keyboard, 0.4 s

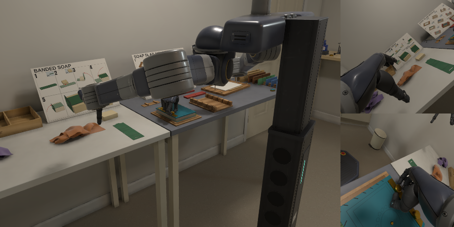R 0 548 1333, -2 100 -4, -47 -5 -88, 14, tips 17 26 107, 18 67 108, 7 43 74, -10 40 65, -21 38 58. L -276 360 951, -19 84 51, 30 55 -78, 96, tips 15 12 123, 21 -106 124, 4 -106 125, -13 -107 122, -28 -104 102. Base. Camera 583, -1 38 93, 100 2 0

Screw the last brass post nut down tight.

R> s2 q44 little 0 1 1
